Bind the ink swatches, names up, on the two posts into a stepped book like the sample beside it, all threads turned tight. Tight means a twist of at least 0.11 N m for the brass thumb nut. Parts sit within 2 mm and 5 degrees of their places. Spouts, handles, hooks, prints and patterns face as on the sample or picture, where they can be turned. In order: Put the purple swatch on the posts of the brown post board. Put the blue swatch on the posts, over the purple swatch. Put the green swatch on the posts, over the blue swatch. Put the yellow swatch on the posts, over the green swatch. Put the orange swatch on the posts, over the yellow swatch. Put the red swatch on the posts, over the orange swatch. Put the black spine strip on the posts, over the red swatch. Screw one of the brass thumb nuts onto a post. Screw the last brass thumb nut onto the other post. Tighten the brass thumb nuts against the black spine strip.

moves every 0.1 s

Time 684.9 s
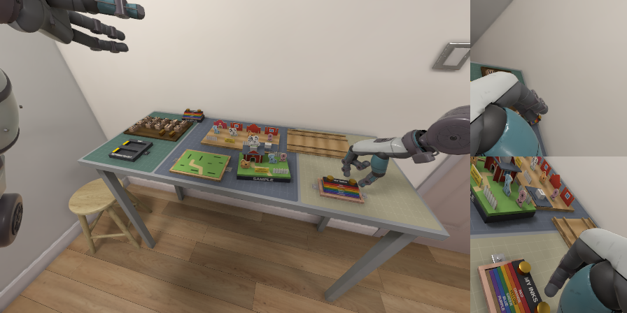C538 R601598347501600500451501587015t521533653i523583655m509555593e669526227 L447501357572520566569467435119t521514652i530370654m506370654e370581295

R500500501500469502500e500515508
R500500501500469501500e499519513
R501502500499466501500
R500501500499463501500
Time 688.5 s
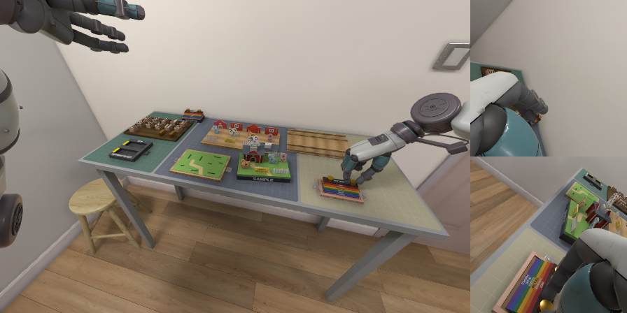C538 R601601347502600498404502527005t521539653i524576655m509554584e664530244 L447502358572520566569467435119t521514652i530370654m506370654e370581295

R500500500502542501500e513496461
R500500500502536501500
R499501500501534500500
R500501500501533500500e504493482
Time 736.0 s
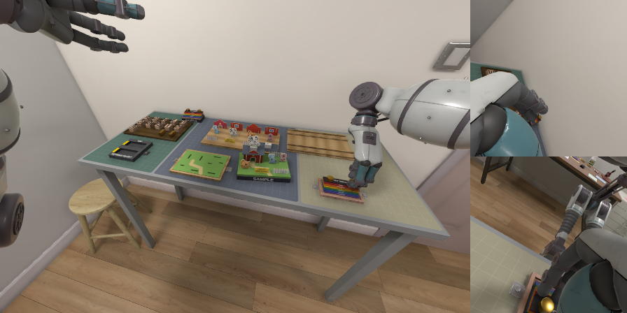C538 R602601348500600500468500405019t522537653i534577655m509577655e646534275 L447501357572520566569467435119t521514652i530370654m506370654e371581295

Rt499504500i500494500m500497500
Rt499504500i500495500m500500499
Rt500504500
Rt500502499i499498499m499496499
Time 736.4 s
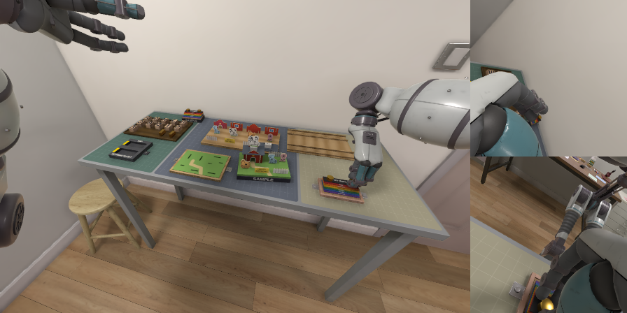C538 R602601348500600500468500405013t521541654i534573655m509576655e646534275 L447501357572520566569467435119t521514652i530370654m506370654e371581296

Rt501504499i499497499m499494499
Rt500502499m500495499
R500501500500507500500t500504499i499497499
R500501500500521500500
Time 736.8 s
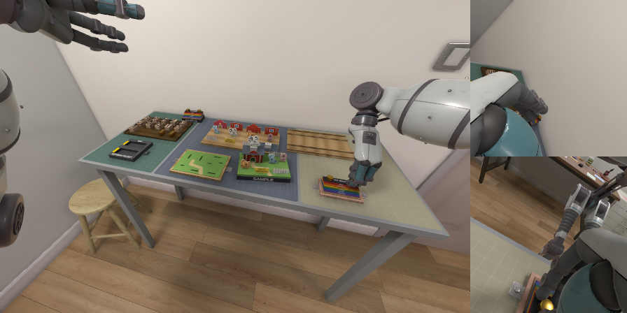C538 R602601348500600500465500407012t521540653i534572655m509573655e646534274 L447501357572520566569467435119t521514652i530370654m506370654e371581296

R501501499500532500500e514502482
R501501499501539500500t501505499
R501501499501540500500t503506499m499496499e520501472
R501501499500538501500t505506499m499495499
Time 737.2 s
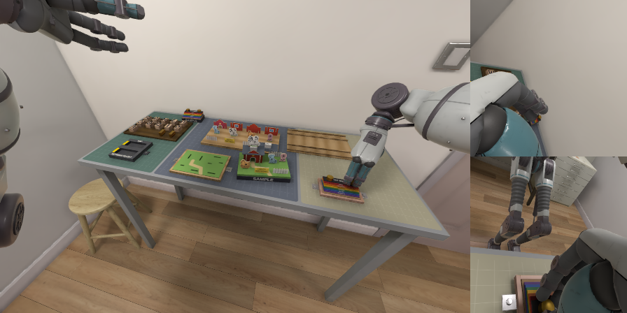C538 R602601347501600500422501438012t518541653i533570654m509575655e653535265 L447501357572520566569467435119t521514652i530370654m506370654e371581296

R501501500500528501500
R501501500501513501500
hold
hold
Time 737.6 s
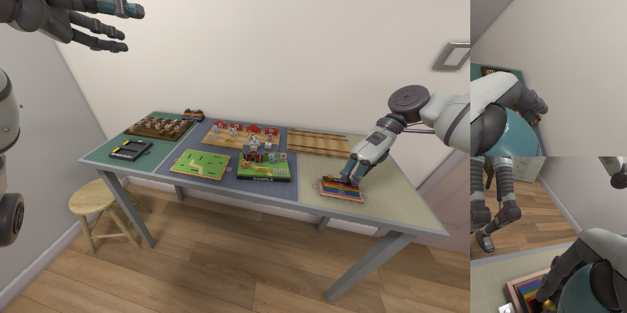C538 R602601347500600500409500459011t519541653i533569654m509575656e657536258 L447501357572520566569467435119t521514652i530370654m506370654e371581296

hold
Rt503503499m500497499
Rt499500500m500499500
Rt500499500i500501500m500501500
hold
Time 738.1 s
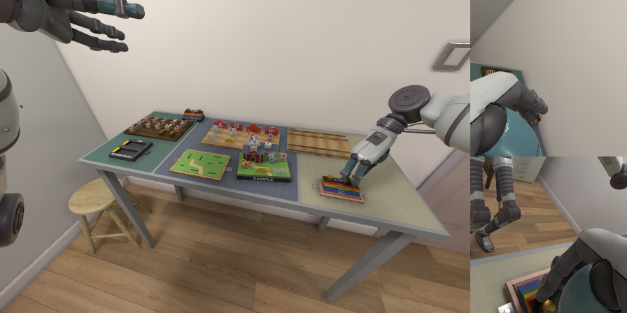C538 R602601347500600500409500459012t518540653i533569654m509576656e657536258 L447501357572520566569467435119t521514652i530370654m506370654e371581296

Rt501499500i500502500m500502500
Rt501499500i500503500m500502500
Rt501495500i500507500m500506500
Rt502493500i500514501m500509500
Rt502496500i500515501
